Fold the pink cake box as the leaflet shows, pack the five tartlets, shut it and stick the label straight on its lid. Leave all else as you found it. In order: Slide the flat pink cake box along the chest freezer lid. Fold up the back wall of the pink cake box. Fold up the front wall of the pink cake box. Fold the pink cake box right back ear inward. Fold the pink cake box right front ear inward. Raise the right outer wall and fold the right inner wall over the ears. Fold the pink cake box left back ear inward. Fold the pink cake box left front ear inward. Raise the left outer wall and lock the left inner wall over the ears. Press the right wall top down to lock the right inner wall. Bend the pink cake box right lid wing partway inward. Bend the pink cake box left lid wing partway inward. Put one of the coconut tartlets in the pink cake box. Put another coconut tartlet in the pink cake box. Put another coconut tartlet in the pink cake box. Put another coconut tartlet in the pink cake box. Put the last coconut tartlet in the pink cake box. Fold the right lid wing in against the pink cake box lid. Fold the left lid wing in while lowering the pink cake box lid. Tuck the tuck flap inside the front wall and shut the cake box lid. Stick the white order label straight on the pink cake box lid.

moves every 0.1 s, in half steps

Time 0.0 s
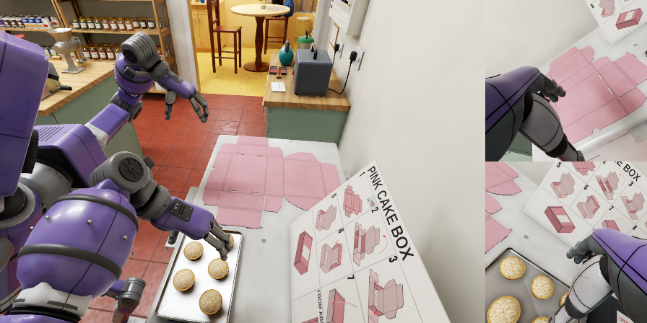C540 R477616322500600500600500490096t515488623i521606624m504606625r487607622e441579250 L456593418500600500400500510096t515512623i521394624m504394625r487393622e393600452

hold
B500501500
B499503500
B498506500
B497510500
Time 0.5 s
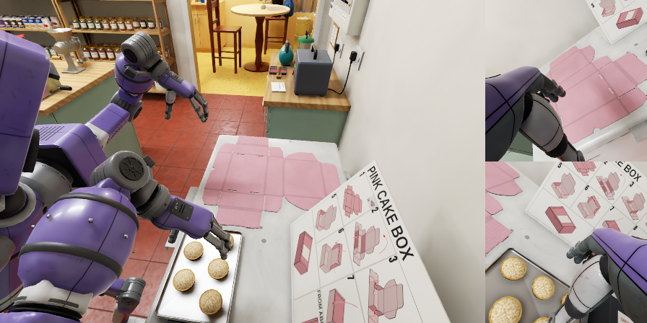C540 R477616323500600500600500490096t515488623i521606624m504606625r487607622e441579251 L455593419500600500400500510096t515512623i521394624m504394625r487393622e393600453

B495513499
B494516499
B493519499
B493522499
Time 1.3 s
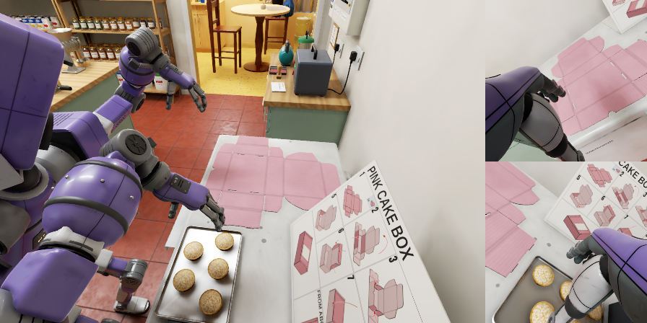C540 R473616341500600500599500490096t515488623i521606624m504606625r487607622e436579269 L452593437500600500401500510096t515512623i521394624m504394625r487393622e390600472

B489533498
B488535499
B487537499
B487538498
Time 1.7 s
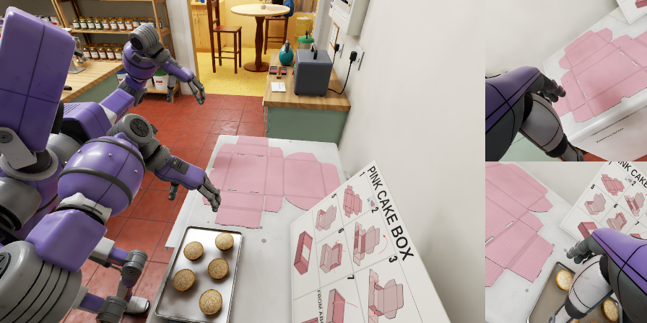C540 R469616356500600500599500489096t515488623i521606624m504606625r487607622e432579284 L449593452500600500401500511096t515512623i521394624m504394625r487393622e387600487

B487539498
B487540498
B487540499
B486541498
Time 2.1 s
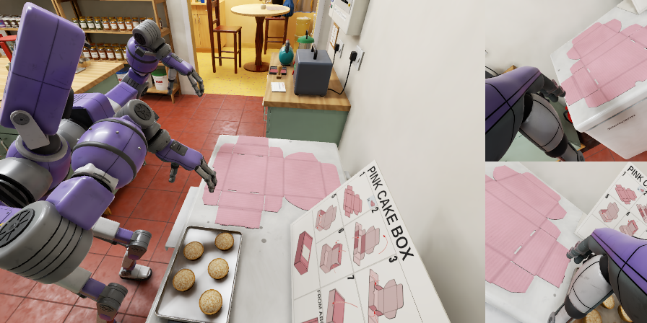C540 R465616372500600500599500489096t515488623i521606624m504606625r487607622e428579301 L445593468500600500401500511096t515512623i521394624m504394625r487393622e384600504

B486541498
B486541498
B487540499
B487538499
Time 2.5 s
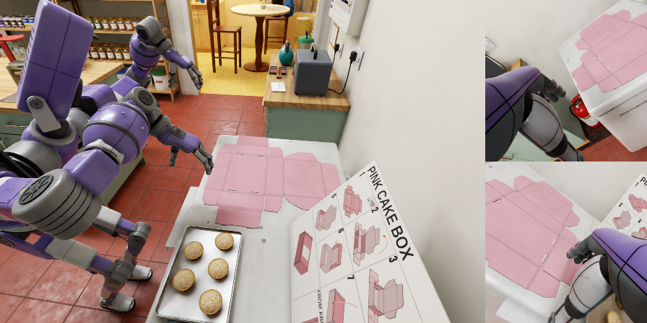C540 R462616388500600500599500488096t515488623i521606624m504606625r487607622e424579318 L442593484500600500401500512096t515512623i521394624m504394625r487393622e380600521

B488537498
B488537498
B488535499
B489533499
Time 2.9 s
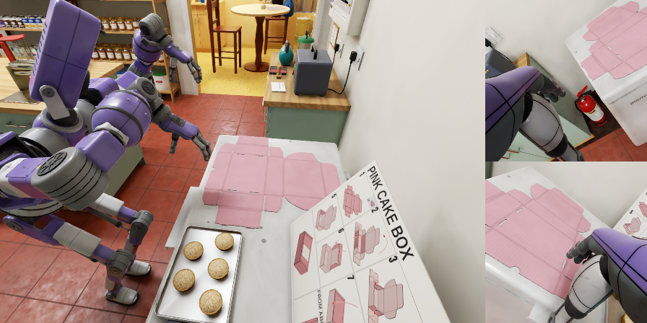C540 R458616405500600500599500488096t515488623i521606624m504606625r487607622e420579334 L439593501500600500401500512096t515512623i521394624m504394625r487393622e378600537

B490531498
B490529498
B491527499
B492523499
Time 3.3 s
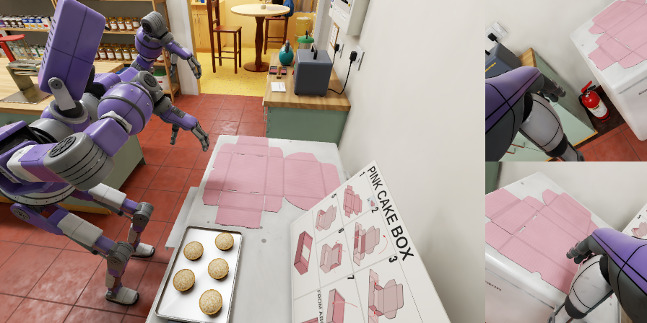C540 R455616418500600500599500487096t515488623i521606624m504606625r487607622e417579347 L437593514500600500401500513096t515512623i521394624m504394625r487393622e376600550

B493520499
B494518499
B495515500
B496512500
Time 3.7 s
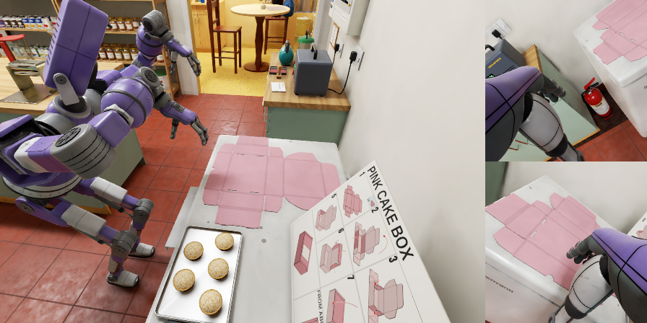C540 R454616425500600500599500487096t515488623i521606624m504606625r487607622e415579354 L435593522500600500401500513096t515512623i521394624m504394625r487393622e374600558

B497509500
B498505500
hold
hold
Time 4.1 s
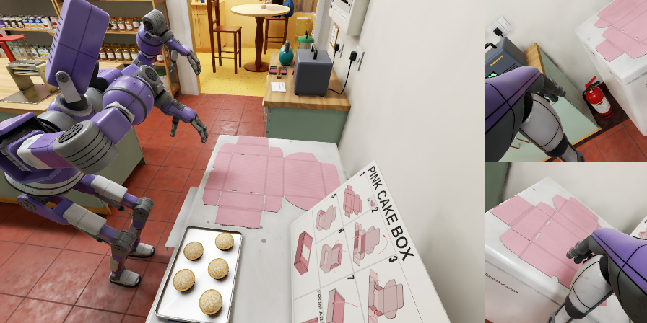C540 R453616428500600500599500487096t515488623i521606624m504606625r487607622e415578357 L435593524500600500401500513096t515512623i521394624m504394625r487393622e373600560

hold
hold
hold
R500494500e507518501 L500494500
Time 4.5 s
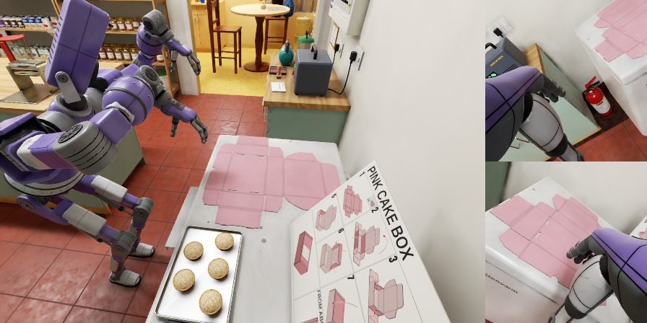C540 R453616428500600500599500487096t515488623i521606624m504606625r487607622e415579357 L435593524500600500401500513096t515512623i521394624m504394625r487393622e374600560

R499480502e520546510 L498480499e499482502
R499466502e526560522 L497468500e497468500
R500464500e521562531 L499464502e494464501
R501474498e515552529 L502472501e497470500
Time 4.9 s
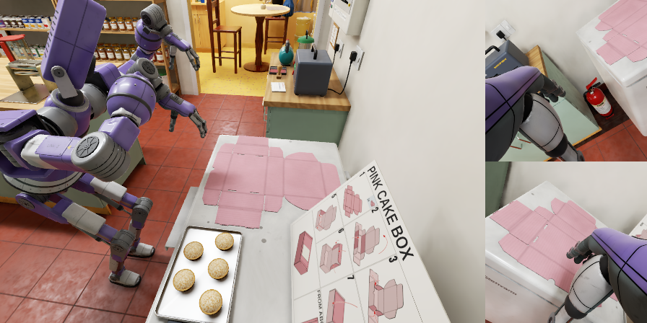C540 R453609428500600500599500487096t515488623i521606624m504606625r487607622e419589361 L434587524500600500401500513096t515512623i521394624m504394625r487393622e373594560

Re507530518 L503488500
hold
hold
L500500500
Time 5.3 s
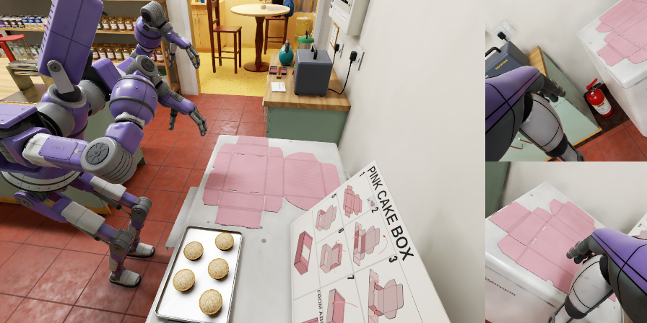C540 R453608428500600500599500487096t515488623i521606624m504606625r487607622e420593363 L435586524500600500401500513096t515512623i521394624m504394625r487393622e373592560

R500500500
hold
L503500502497500500500
L511504509493498499500
L523512516487496500500
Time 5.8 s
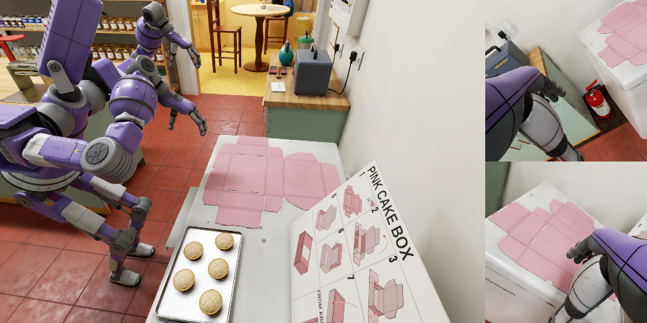C540 R453608428500600500599500487096t515488623i521606624m504606625r487607622e420593363 L436586525500600496401501512096t515512623i521394624m504394625r487393622e373593560

L538522522480496500500
L552530525474494500500e529548492
L564542525470494502500e541558486
L579552518469496504500e549562479
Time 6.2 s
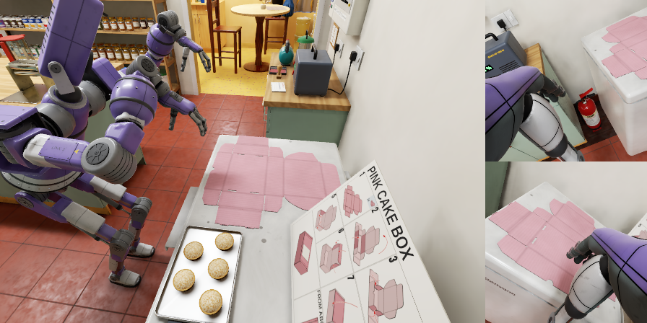C540 R453608428500600500599500487096t515488623i521606624m504606625r487607622e420593363 L448593529499597477400501508096t515512623i521394624m504394625r487393622e379603559

L594564507468498506500e558562471
L605574488470500507500e571558461
L617580464475502509500e582552450
L622582437480506510500e593540438
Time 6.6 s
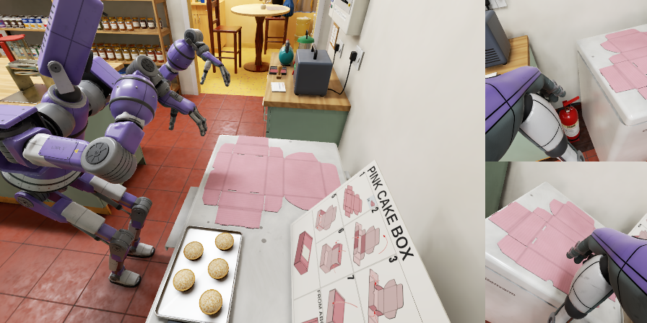C540 R453608428500600500599500487096t515488623i521606624m504606625r487607622e420593363 L470609524493590457401496509096t515512623i521394624m504394625r487393622e393614551

L624578411487510510500e597526426
L620570390497512510500e599508417
L613558370507514508500e598492409
L599544362515516504500e591478406
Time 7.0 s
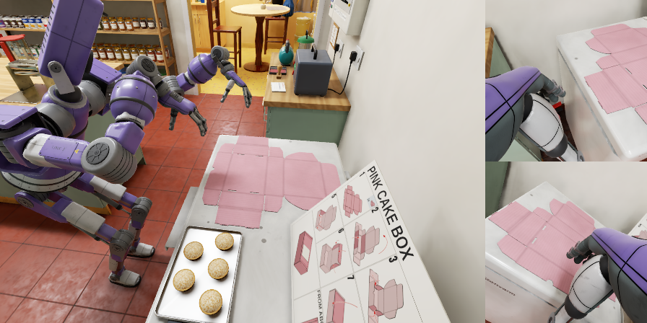C540 R453608428500600500599500487096t515488623i521606624m504606625r487607622e420593363 L494622501481589458403488519096t515512623i521394624m504394625r487393622e414616534

L586528362523518500500e581464401
L572514374528516496500e569452404
L558500388530514493500e554444413
L548490405532512492500e544442417
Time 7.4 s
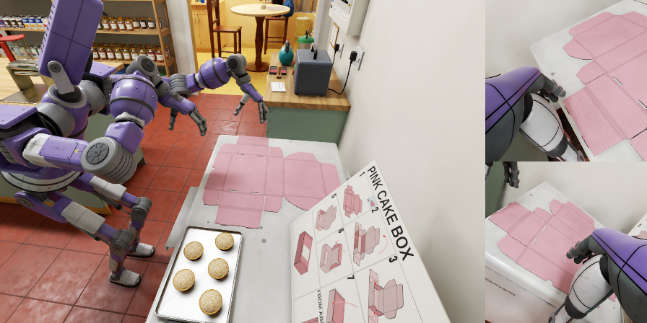C540 R453608428500600500599500487096t515488623i521606624m504606625r487607622e420593363 L508625476478595479405484528096t515512623i521394624m504394625r487393622e429606513

L540482425533510490500e531444423
L532476442530508488500e522450436
L523476457527506488500e514460450
L518478471520504490500e507470462
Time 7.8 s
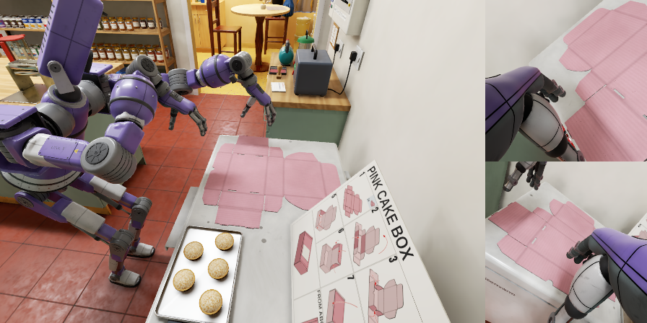C540 R453608428500600500599500487096t515488623i521606624m504606625r487607622e420593363 L515620466485599500406485530096t515512623i521394624m504394625r487393622e434596499

L511486483512502494500
L505492494505500496500
hold
L500500500
